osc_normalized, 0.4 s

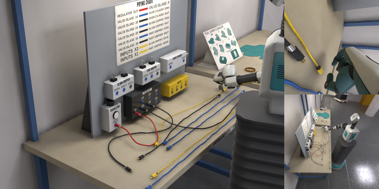R 316 -722 41, -27 -64 -72, 92 -38 0, 11, tips 17 28 107, 17 66 108, 6 43 74, -10 40 66, -21 39 60. Base. Camera 9 1554 963, 32 -86 -40, -94 -35 -1

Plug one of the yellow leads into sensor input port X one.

[-0.001, -0.005, -0.043, 0.000, 0.000, 0.000, 0.76, 0.000, 0.000, 0.000, 0.000, 0.000, 0.000, 0.000, 0.000, 0.000, 0.000, 0.000, 0.000, 0.000, 0.000, 0.000, 0.000, 0.000, 0.000]
